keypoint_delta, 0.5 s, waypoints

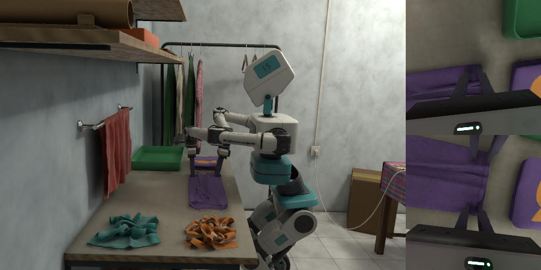R 100 611 1802, -19 98 1, -4 -1 100, 22. L -44 612 1799, 7 100 0, -4 0 100, 28. Base. Camera 1349, 1 20 98, 100 -3 0

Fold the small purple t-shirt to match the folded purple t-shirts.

R500503491499500518500500482 L501503491500501479499500518
